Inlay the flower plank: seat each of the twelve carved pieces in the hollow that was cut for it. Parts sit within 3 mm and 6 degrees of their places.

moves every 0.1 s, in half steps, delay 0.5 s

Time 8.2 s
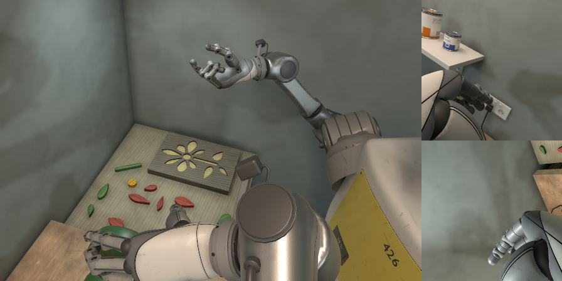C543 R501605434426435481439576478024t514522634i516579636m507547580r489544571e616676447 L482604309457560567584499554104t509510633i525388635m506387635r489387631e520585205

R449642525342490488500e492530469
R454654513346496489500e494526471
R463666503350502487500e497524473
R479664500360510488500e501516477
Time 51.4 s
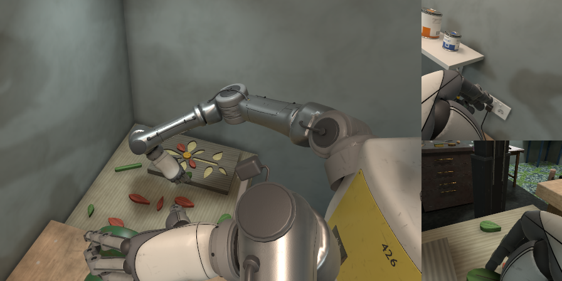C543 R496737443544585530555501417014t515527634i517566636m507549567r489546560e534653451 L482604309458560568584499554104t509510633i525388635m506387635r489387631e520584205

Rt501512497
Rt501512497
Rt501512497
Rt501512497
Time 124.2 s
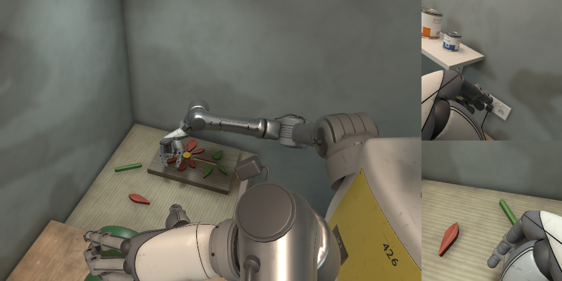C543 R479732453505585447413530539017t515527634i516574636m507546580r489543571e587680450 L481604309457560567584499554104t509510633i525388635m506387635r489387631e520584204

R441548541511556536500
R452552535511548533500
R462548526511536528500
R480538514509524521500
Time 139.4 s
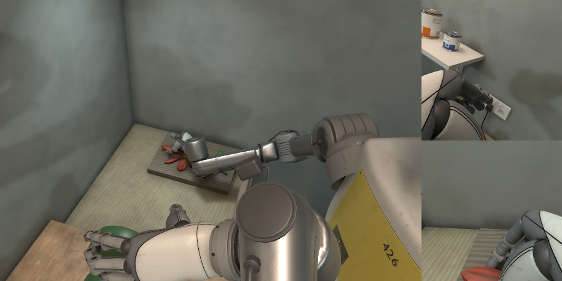C543 R478747490437576518533505594014t515528634i517569635m507549567r488546560e585688441 L482604309457560568584499554104t509510633i525388635m506387635r489387631e520584204

R501500498498500490500
R500498497497500492500
R501498498
hold
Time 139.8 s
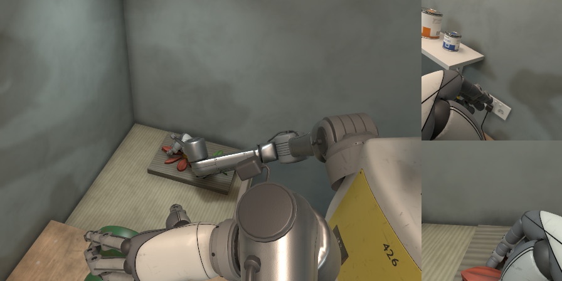C543 R478749490439577517533505594014t515528634i517569635m507549567r488546560e584689441 L482604309457560567584499554104t509510633i525388635m506387635r489387631e520584204

hold
R501498498501500498500t502508498i500492498
Rt501503500i500497500
Rt500499500i501500500
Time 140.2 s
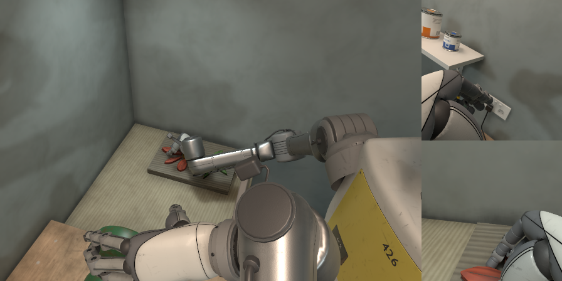C543 R478750490444581516533504594014t515529634i517569635m507549567r488546560e582688442 L481604309457560567584499554104t509510633i525388635m506387635r489387631e520584204

Ri501501500
hold
Rt500499500i500501500
R501496498t500497500i500503500
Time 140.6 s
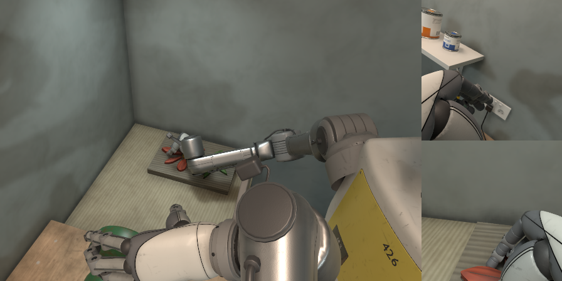C543 R478750490445582516533505594014t515529634i517569635m507549567r488546560e581688442 L482604309457560568584499554104t509510633i525388635m506387635r489387631e520584204

R501494498t499493500i499508500m500499504r500499503
R501482498t498490500i499512500m500498507r500499506
R503468497t498491500i499511500m500498508r500499507e503488515
R504448498m499499507r501499506e507480522
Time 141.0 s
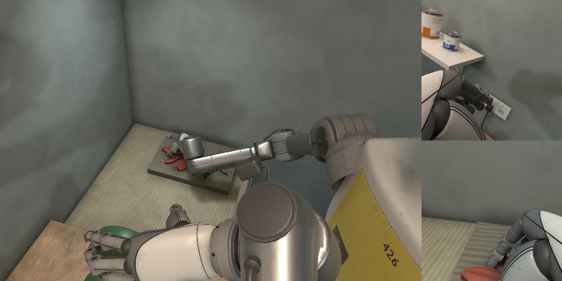C543 R478750490445582516533504594017t515527634i518571635m507549567r488546560e581688442 L482604309457560568584499554104t509510633i525388635m506387635r489387631e520584204

R505432497m499500505r501499505e512476523
R515418489i500501500m500501504e520474523
R530410478r500499502e534474524
R554410459e555476519
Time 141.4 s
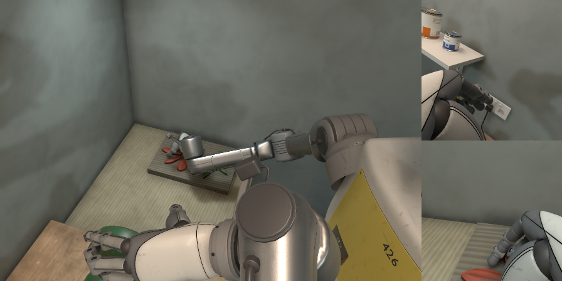C543 R478749490445582516533504594026t514521634i517579635m507548571r488545563e581687442 L482604309457560568584499554104t509510633i525388635m506387635r489387631e520584204

R575416443e572480512
R591430431e582484502
R599450424e587490491
R603472420e589494479
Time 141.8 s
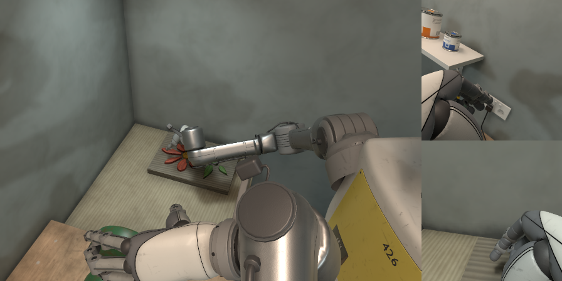C543 R479736489445582516533504594035t513515634i516586635m507547579r489544570e585683447 L482604309457560567584499554104t509510633i525388635m506387635r489387631e520584204

R603488420e589498471
R602498421498500499500e588498465
R599500424e585496462
R585500436e573494465
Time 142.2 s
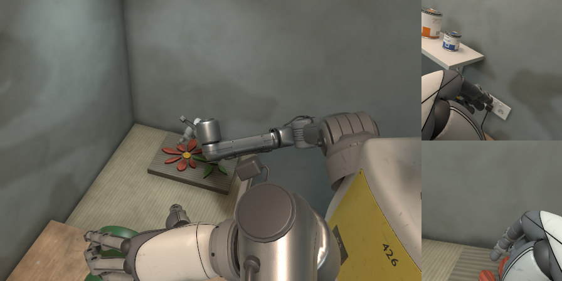C543 R493719478445582516533504594035t513515634i516586635m507547580r489543571e600678450 L482604309458560568584499554104t509510633i525388635m506387635r489387631e520584204

R566500448e557496470
R542502467e536502473
R523502483e521510476
R508500494e507510485
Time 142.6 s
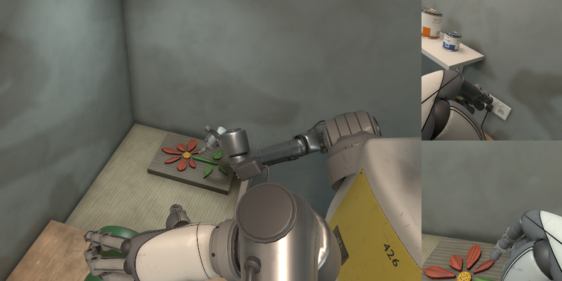C543 R511715464445582516533504594035t513515634i516586635m507547580r489543571e619677444 L482604309457560568584499554104t509510633i525388635m506387635r489387631e520584204

hold
hold
hold
hold
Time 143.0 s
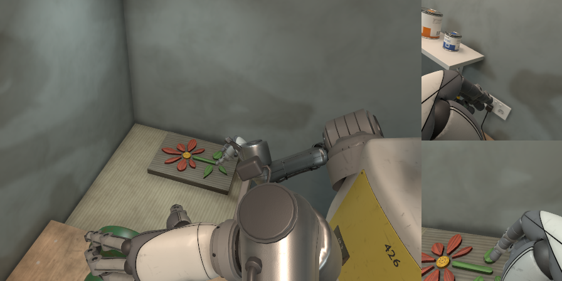C543 R527715452445582516533504594035t513515634i516586635m507547580r489543571e631676437 L482604309457560568584499554104t509510633i525388635m506387635r489387631e520584205

hold
hold
hold
hold
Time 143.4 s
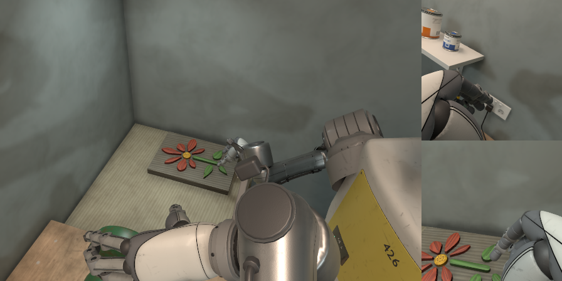C543 R528716451446582515533504594035t513515634i516586635m507547580r489543571e632677435 L481604309457560568584499554104t509510633i525388635m506387635r489387631e520585205

hold
hold
hold
hold
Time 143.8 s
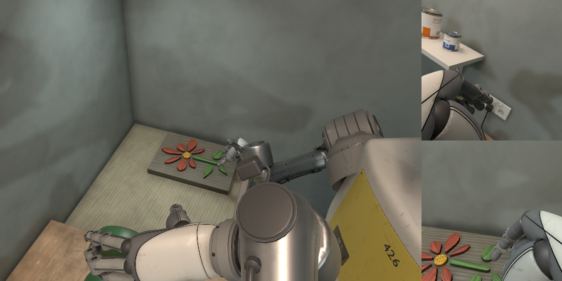C543 R528716451446582515533504594035t513515634i516586635m507547580r489543571e632677435 L482604309457560568584499554104t509510633i525388635m506387635r489387631e520584205

hold
hold
hold
hold
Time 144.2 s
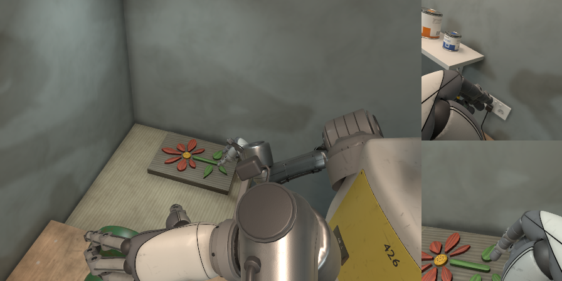C543 R528716451446582515533504594035t513515634i516586635m507547580r489543571e632677436 L482604309457560568584499554104t509510633i525388635m506387635r489387631e520584205

done
